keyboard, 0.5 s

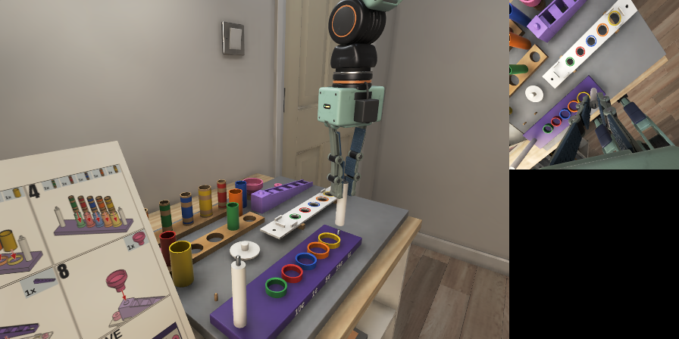R 168 204 510, 2 100 1, 93 -2 38, 17. Base. Camera 345, 0 32 95, 100 1 0

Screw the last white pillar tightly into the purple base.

> d1 f7 q1 x4
